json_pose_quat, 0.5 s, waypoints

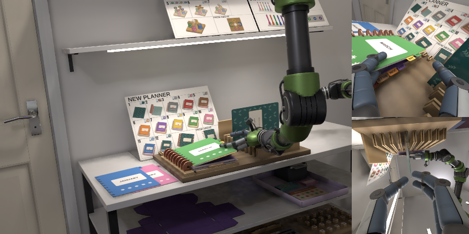R 513 -203 946, -4 98 -21, -100 -4 2, 7, tips 0 -13 145, 12 12 146, -12 11 146. L 474 200 864, 82 54 -20, 58 -79 21, 96, tips 0 57 146, 12 -56 147, -12 -56 147. Base. Camera -796 1016 1295, 89 -41 -21, -43 -90 -8
{"right": {"position": [0.513, -0.203, 0.946], "rotation": [0.432, -0.557, 0.542, 0.458], "gripper": 0.007, "thumb": [0.000, -0.013, 0.145], "index": [0.012, 0.012, 0.146], "middle": [-0.012, 0.011, 0.146]}, "left": {"position": [0.474, 0.200, 0.864], "rotation": [0.114, -0.714, -0.304, -0.621], "gripper": 0.096, "thumb": [0.000, 0.057, 0.146], "index": [0.012, -0.056, 0.147], "middle": [-0.012, -0.056, 0.147]}, "base": [0.000, 0.000, 0.000]}

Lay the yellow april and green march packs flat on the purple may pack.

{"right": {"position": [0.514, -0.203, 0.946], "thumb": [0.000, -0.012, 0.145], "index": [0.012, 0.011, 0.146]}, "left": {"position": [0.474, 0.197, 0.870], "rotation": [0.133, -0.710, -0.287, -0.629], "middle": [-0.012, -0.056, 0.146]}}
